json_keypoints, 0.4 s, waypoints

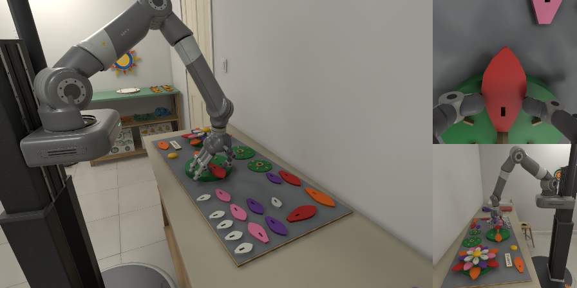R 510 146 52, -6 11 -99, -96 -27 3, 44, tips 0 -36 160, 30 109 169, 0 31 160, -30 105 172. Base. Camera 362 -762 563, 15 91 -39, 98 -18 -3
{"arm": {"points": [517.6, 132.6, 171.1, 541.0, 154.9, 51.2, 479.1, 137.5, 53.1], "thumb": [0.0, -36.5, 159.7], "index": [30.3, 108.7, 169.5], "middle": [0.0, 31.2, 160.2], "ring": [-30.3, 104.5, 171.6]}, "base": [0.0, 0.0, 0.000]}

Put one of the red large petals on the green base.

{"arm": {"points": [516.6, 133.4, 167.3, 532.8, 153.7, 47.5, 485.3, 140.3, 49.0], "thumb": [0.0, -34.8, 158.8], "index": [30.3, 108.3, 169.7], "middle": [0.0, 27.6, 158.7], "ring": [-30.3, 104.1, 171.8]}}
